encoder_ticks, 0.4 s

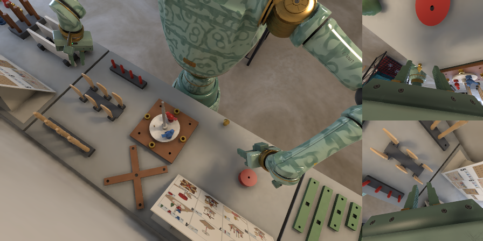R joints 94 70 -96 128 100 -103 39, 419 -333 228, 23 -16 -96, 76 -58 28, 22. L joints 71 77 -91 101 135 -90 87, 327 375 119, -32 -37 -87, 70 -71 4, 54. Torso joints 348. Base. Camera 642 237 832, -36 -18 -92, -54 84 5
3120,2847,959,3501,3188,876,2488,22,2854,2930,1010,3197,3579,1023,3036,54,348,0,0,2048

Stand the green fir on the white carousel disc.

3121,2847,959,3501,3189,876,2489,22,2846,2951,1026,3084,3577,902,2840,54,348,0,0,2048
